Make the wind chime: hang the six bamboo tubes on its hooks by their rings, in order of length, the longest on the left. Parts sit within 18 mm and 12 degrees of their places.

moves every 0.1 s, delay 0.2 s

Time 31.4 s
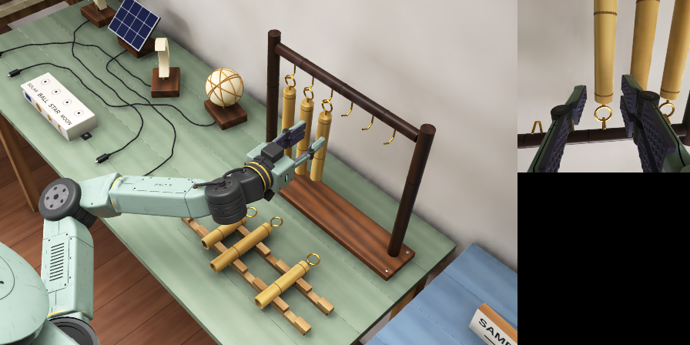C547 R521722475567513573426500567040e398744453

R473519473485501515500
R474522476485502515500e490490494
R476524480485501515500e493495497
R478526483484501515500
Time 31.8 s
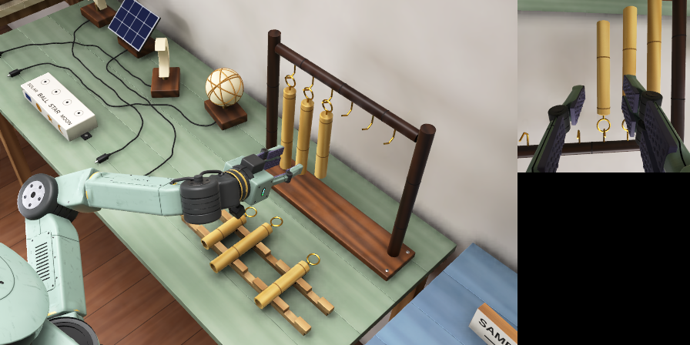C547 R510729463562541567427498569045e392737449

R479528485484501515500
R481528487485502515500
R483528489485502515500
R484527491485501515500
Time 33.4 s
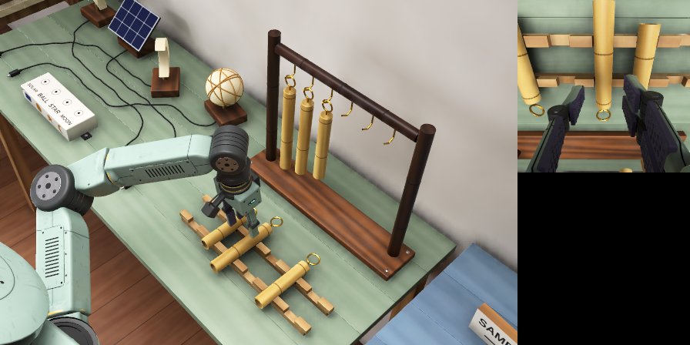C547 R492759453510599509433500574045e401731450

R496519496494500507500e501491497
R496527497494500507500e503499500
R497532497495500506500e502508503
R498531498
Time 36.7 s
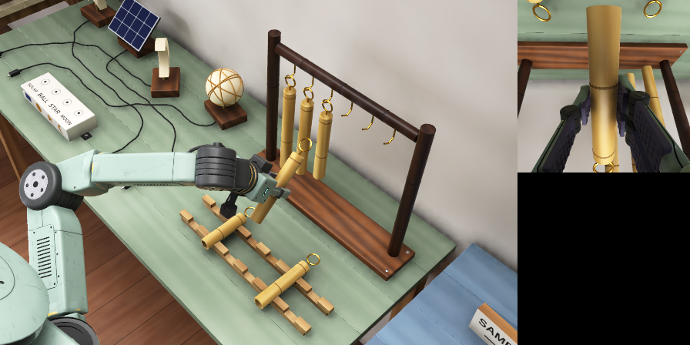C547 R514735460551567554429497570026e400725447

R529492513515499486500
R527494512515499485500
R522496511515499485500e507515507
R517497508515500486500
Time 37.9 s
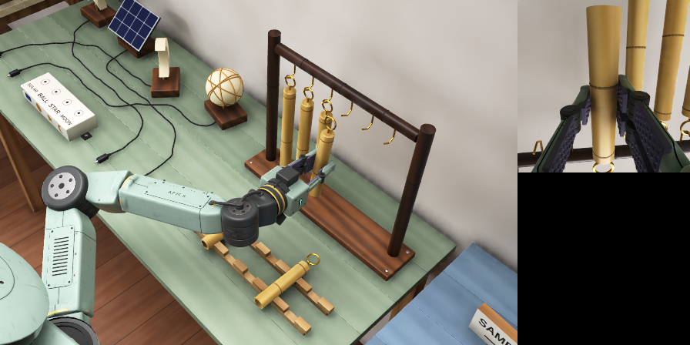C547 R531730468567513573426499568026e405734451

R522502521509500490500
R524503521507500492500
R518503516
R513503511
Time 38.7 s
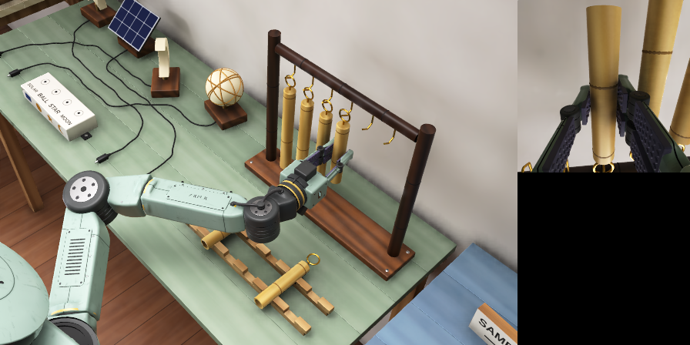C547 R543733479567501574426500567026e414741454

R500502501
hold
hold
R500499500500500500514
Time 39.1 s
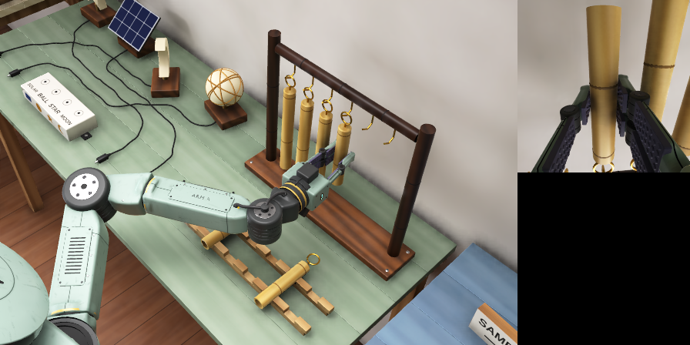C547 R543734479567501574426500567026e414738453

hold
hold
hold
hold
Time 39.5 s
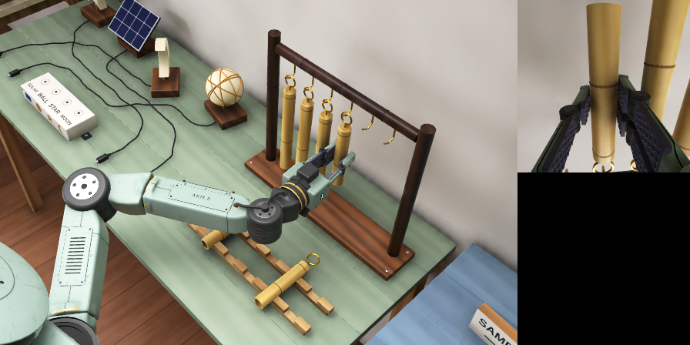C547 R543734479567501574426500567036e414738453

hold
R498500498
R489501488
R478501476499500502500
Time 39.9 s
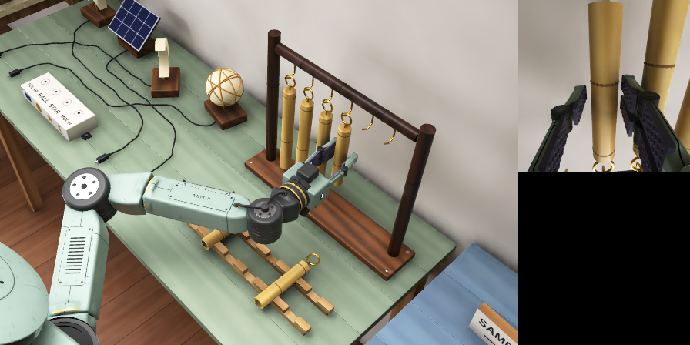C547 R543734478567501574426500567040e414738453

R470501466494500506500
R467502463490500510500
R467505462487501513500
R472509466486501514505e483481490
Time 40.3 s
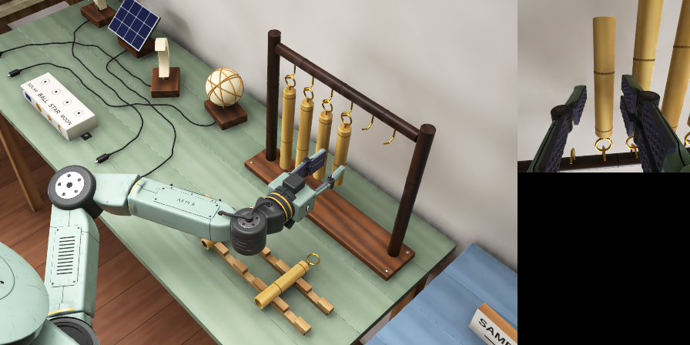C547 R532735466567511573426499568040e405732451

R476512467485501515500e493496497
R479514468485501515500e501503501
R482515470485501515500e503499501
R485516471485501515500
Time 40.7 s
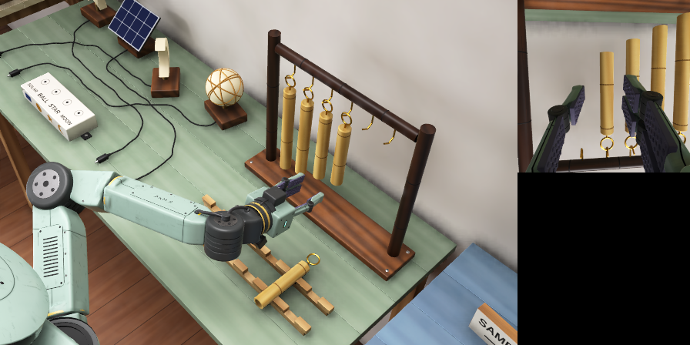C547 R521739453564538567428498569045e401728449

R488517472485501515500
R491518475485501515500
R493519478485501515500
R494518479485501515500
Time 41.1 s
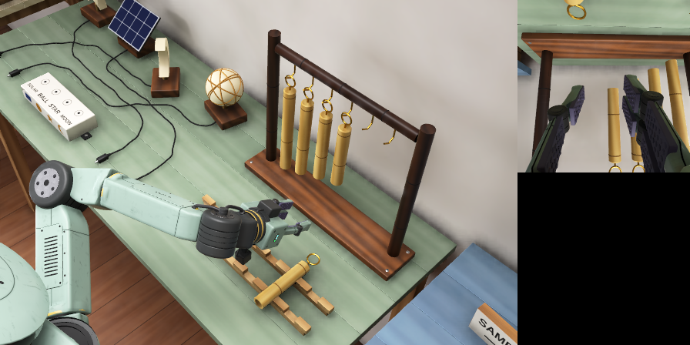C547 R515747440552566554429498571045e404725448

R496517481485501515500
R498516483485501514500
R499515487485501514500
R499514489485501515500
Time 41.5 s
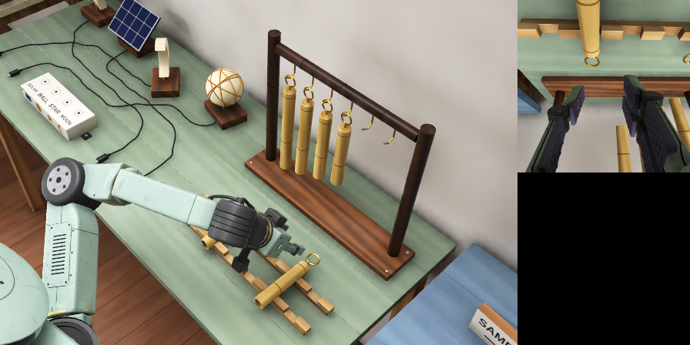C547 R514753433539583539431499572045e411724448

R500511490486501515500
R500509492486502514500
R500506495487501513500
R500504497489501511500e516500499
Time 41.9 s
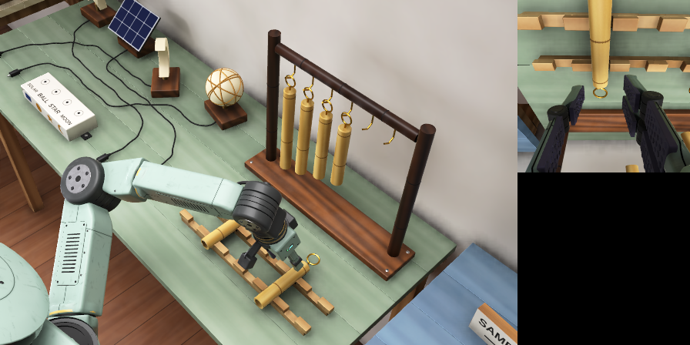C547 R514758429521596520432499574045e420725449

R500501498493501507500e509496498
hold
hold
hold
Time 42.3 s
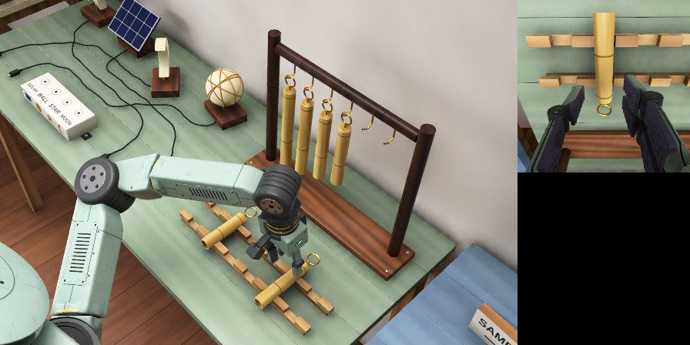C547 R513759428510599509433500575045e425724448

R498509499497499503500
R496519497494499507500
R496528496494500507500
R497532496495500506500
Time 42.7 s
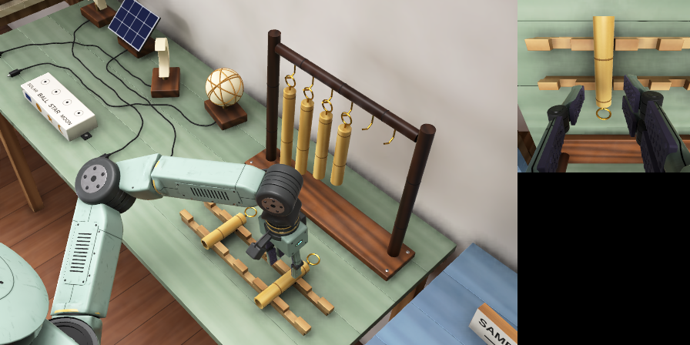C547 R513763428506600505433500574045e426726449

R498531498497500503500
R499527499499500501493
R499521500
R500514500
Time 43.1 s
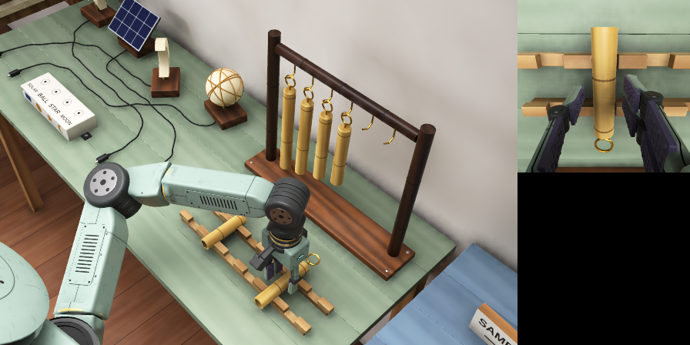C547 R512776427500600500433500574041e427732451

R500508500
hold
hold
R500499500500500500481
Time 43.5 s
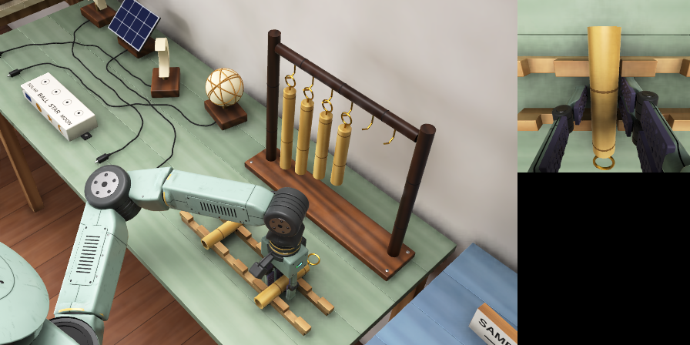C547 R512779427500600500433500574038e426734452

hold
hold
hold
hold
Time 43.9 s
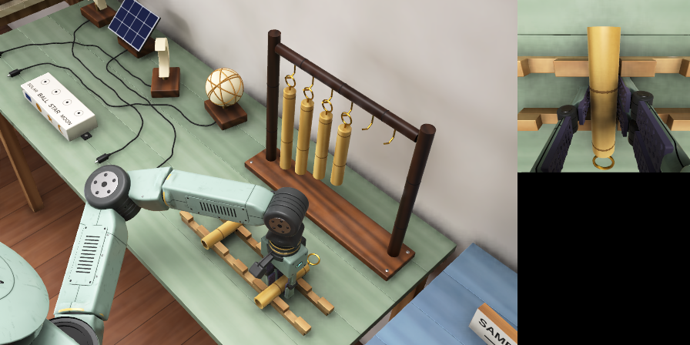C547 R512779427500600500433500574026e426734452

hold
R500497500
R500484500500500500504
R501468500501500498500
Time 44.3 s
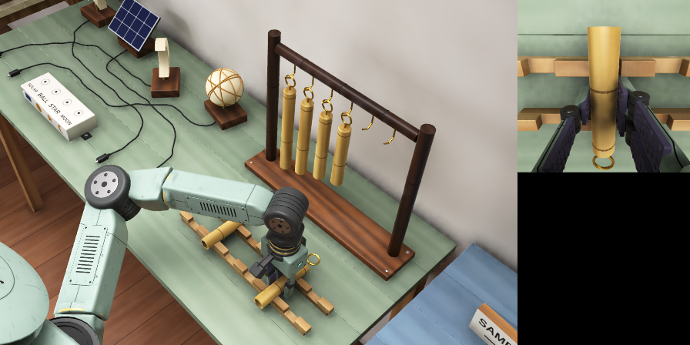C547 R512779427500600500433500574026e426734452

R501455501505501494500
R501450501509501490500
R502453502511501487500
R503459504512500485500
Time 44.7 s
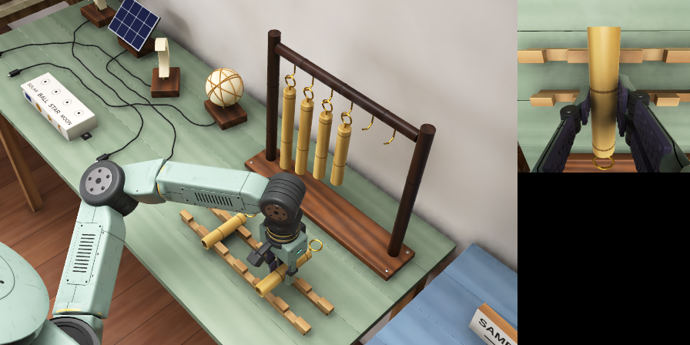C547 R512762427508599507434500575026e424726449

R507462509513501484500
R511467513513501484500
R515470517513501484500e490497498
R517473519513501484500e497509504
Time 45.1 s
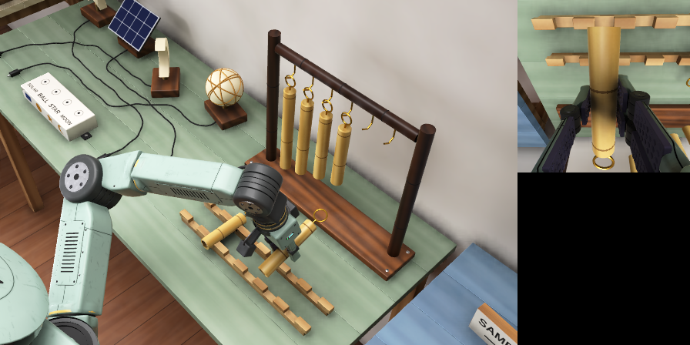C547 R515744431532591526435501576026e417720447

R520476522513501484500e499513506
R522480524513501484500e496509504
R523482525513501484500e494507503
R523485525513501484500
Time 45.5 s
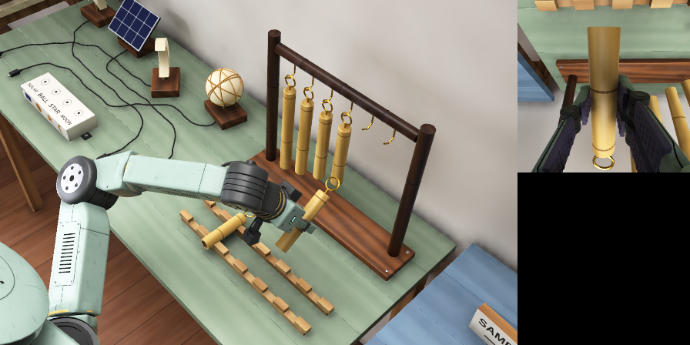C547 R524735440552575541436502577026e416723448

R523487526513500484500
R523489525513500484500
R521492523513501484500
R519494521514501484500
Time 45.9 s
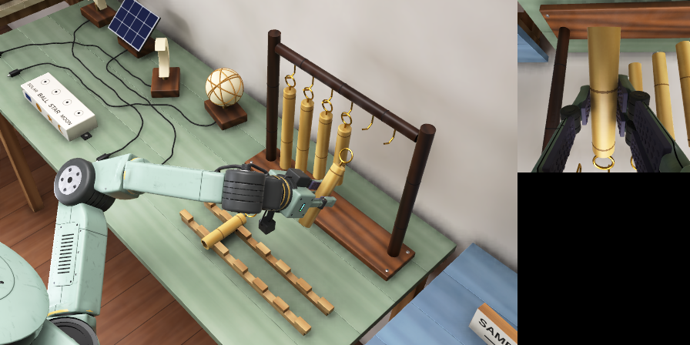C547 R533729450565556552437502577026e414727449

R516496518514501484500e495523508
R513497514513501484500e496526508
R508498509511501485500e493517504
R505499505510501487500e492513503
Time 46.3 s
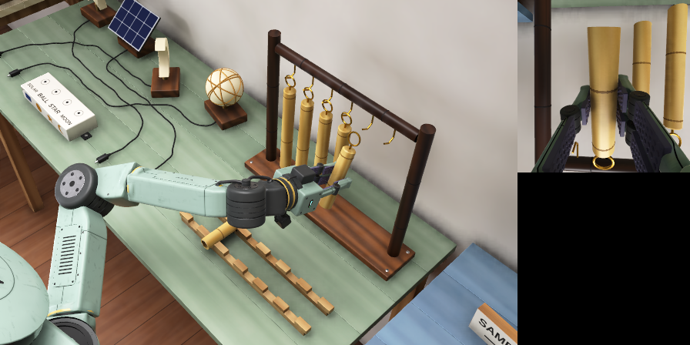C547 R540727458576526559439501579026e412735452

R502499501507501492500
hold
hold
hold
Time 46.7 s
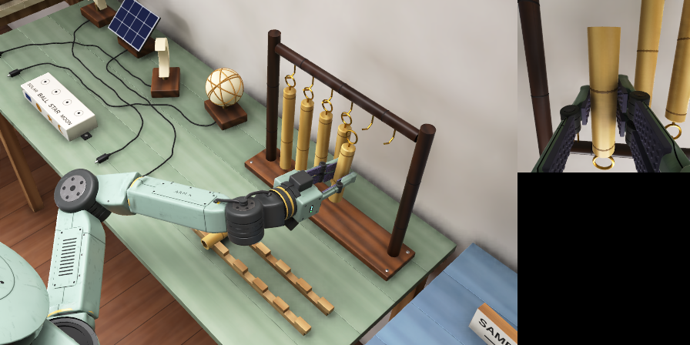C547 R541727459579513560439501580026e410739453

R512501512505500495500
R522502521509499490500
R524505521507500491500
R518504514503500496500
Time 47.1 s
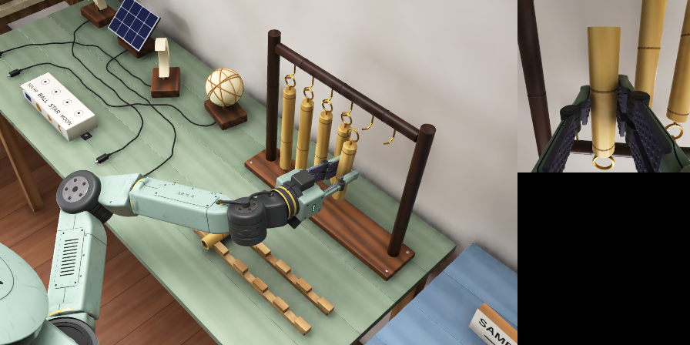C547 R545727463579505561439500579026e413743454

R513504511
R510507509
R506509506
R504508504
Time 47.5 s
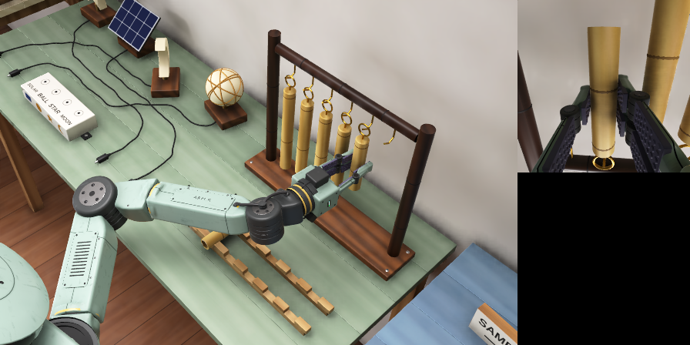C547 R552730469579500561439500579026e418747455

R502505502
hold
hold
R500500500500500500514
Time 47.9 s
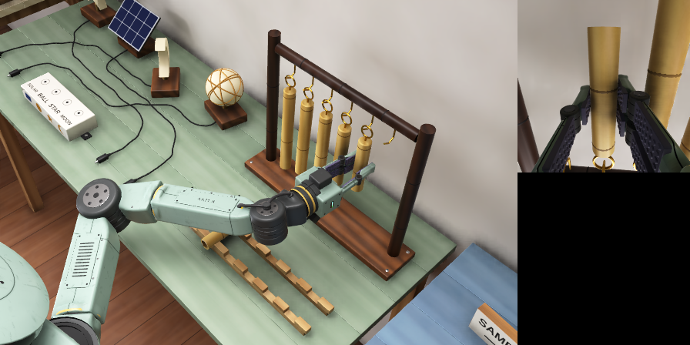C547 R552731469579500561439500579026e418749455

hold
hold
hold
R497501498
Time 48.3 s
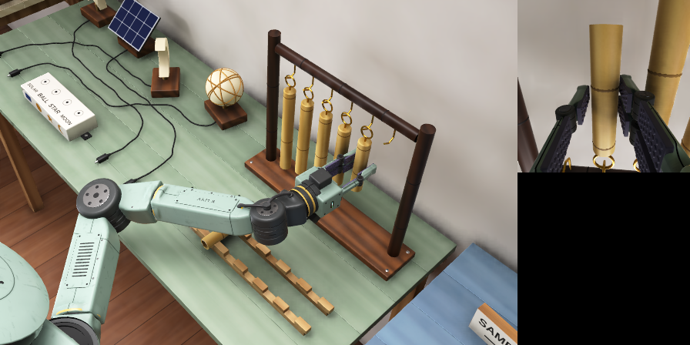C547 R553731469579500561439500579040e418749455

R486501490
R474500480499500502500
R465500472495500506500
R459502469491499510500
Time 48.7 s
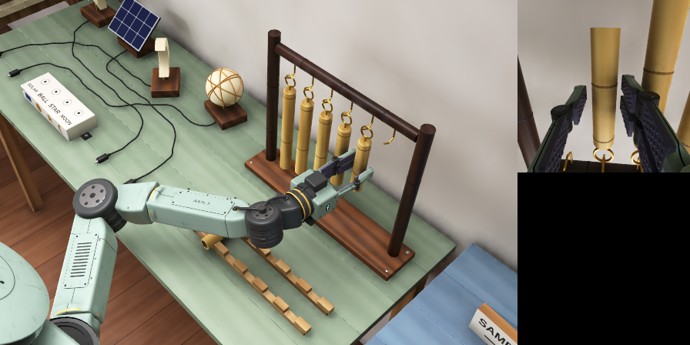C547 R547732465579501561439500579040e414748455

R457505471488499514500
R458509477487499516505e472475490
R459512484487499516500e472482490
R458515489486499516500e471487490
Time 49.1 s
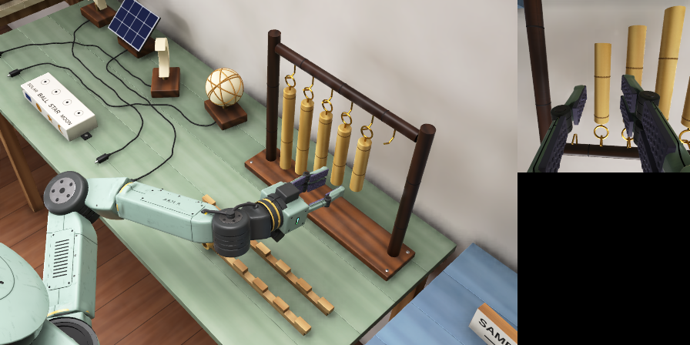C547 R528735453575527560438501578042e402738452

R459516495486499516500e472490490
R459517500487499517500e474495491
R460519505487499517500
R461520508486499516500
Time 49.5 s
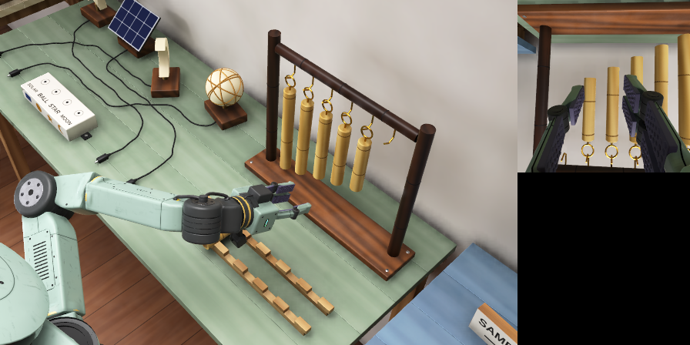C547 R513740451567551554437501577045e390734448

R463520511486499516500
R465520513486499516500
R468519513486499517500
R470518514486499516500
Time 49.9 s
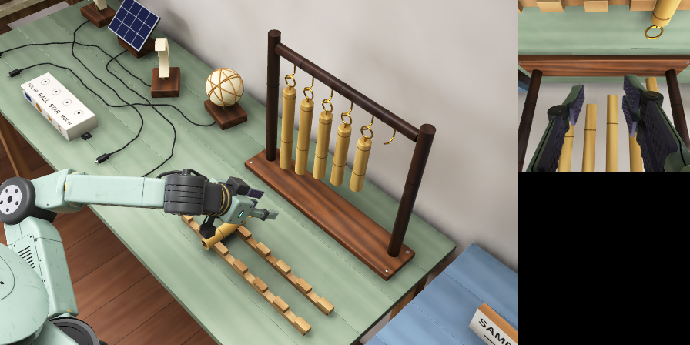C547 R496750456550576541435502576045e382735445

R474516514487499516500
R478515514487499516500
R481513512487499517500
R486510509487499516500
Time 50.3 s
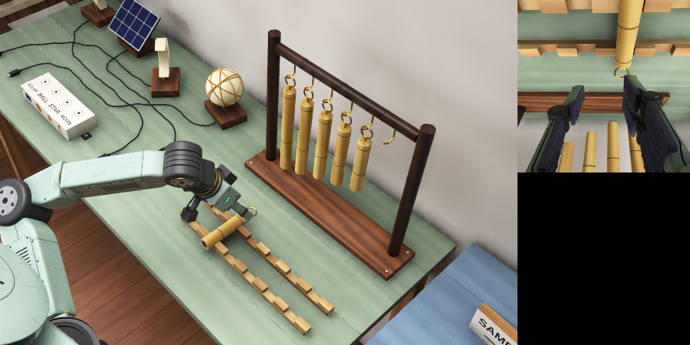C547 R486756461533590527434501575045e382734445

R491507506488499514500
R495504503490499512500
R497501501495499508500
hold
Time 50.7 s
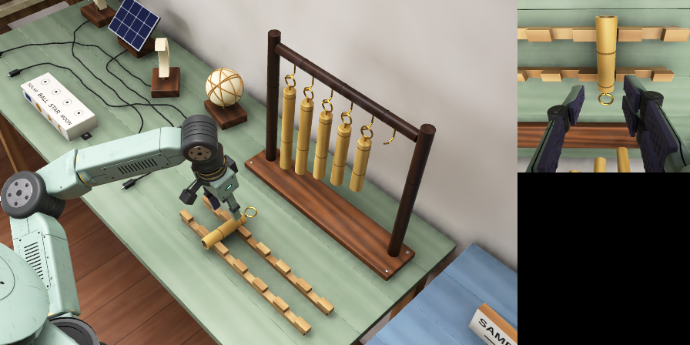C547 R481759464512599510433501574045e390731447

R500500500500500501500
hold
hold
R497509498497500503500
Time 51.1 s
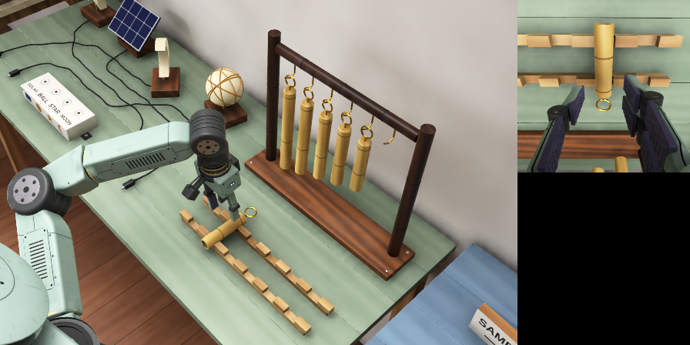C547 R481759464510599509433500574045e391730447

R495519497494500507500
R496529496493500508500
R497532497495500506500
R498530498497500503500e498507502
